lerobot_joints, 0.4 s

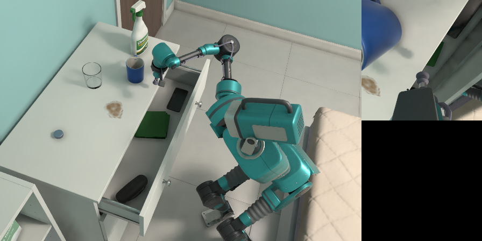R joints 107 125 -55 132 104 -91 106, 257 -500 251, 10 -10 -99, -99 8 -11, 40. Torso joints 229. Camera 709 462 1405, -32 -51 -80, -89 44 8
{"j1.pos": 106.7, "j2.pos": 124.8, "j3.pos": -55.1, "j4.pos": 131.7, "j5.pos": 103.9, "j6.pos": -90.6, "j7.pos": 105.7, "grip.pos": 100, "t1.pos": 229.3}

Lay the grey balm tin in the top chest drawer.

{"j1.pos": 103.5, "j2.pos": 109.5, "j3.pos": -49.2, "j4.pos": 127.1, "j5.pos": 97.1, "j6.pos": -91.5, "j7.pos": 99.3, "grip.pos": 100, "t1.pos": 228.2}
